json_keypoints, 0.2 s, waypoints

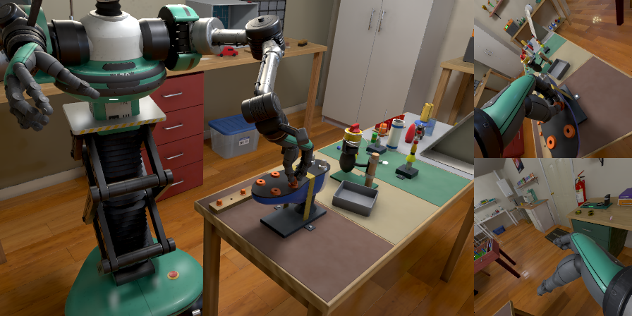R 527 -188 409, 63 56 -53, 70 -72 6, 96, tips 15 -12 123, 21 106 124, 4 106 125, -13 107 122, -28 104 102. L 564 273 174, -4 6 -100, 9 -99 -6, 5, tips 16 -36 124, 23 -55 125, 6 -56 125, -10 -41 60, -22 -40 55. Base. Camera 1135 -254 614, -75 47 -46, 51 86 5
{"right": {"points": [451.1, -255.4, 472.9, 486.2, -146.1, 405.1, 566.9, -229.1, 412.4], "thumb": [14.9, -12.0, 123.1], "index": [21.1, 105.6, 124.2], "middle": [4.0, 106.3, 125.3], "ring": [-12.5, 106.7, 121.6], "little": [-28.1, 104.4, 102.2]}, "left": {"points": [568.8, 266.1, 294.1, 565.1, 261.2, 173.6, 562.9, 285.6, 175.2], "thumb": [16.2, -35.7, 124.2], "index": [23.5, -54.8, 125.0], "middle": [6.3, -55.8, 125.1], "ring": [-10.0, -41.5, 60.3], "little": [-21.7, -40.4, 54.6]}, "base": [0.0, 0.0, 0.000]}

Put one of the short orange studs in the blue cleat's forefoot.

{"right": {"points": [451.4, -254.8, 473.2, 486.4, -145.7, 405.2, 567.1, -228.8, 412.4]}, "left": {"points": [566.3, 266.0, 295.6, 562.3, 263.6, 175.2, 565.8, 283.3, 176.4], "thumb": [15.6, -40.9, 122.8], "index": [23.4, -54.5, 124.9], "middle": [5.9, -50.3, 122.5], "ring": [-10.1, -41.4, 60.0], "little": [-21.3, -40.4, 54.6]}, "base": [0.4, -0.4, 0.000]}
